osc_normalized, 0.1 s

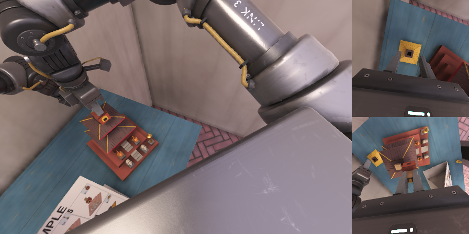R 473 64 314, -1 0 -100, -92 -40 1, 14. L 705 149 127, 21 -23 -95, -74 -67 0, 47. Base. Camera 111 -31 718, 47 -24 -85, -46 -89 0

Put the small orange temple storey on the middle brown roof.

[0.001, 0.002, 0.000, 0.000, 0.000, 0.000, 0.84, 0.000, 0.000, 0.000, 0.000, 0.000, 0.000, 0.15, 0.000, 0.000, 0.000]
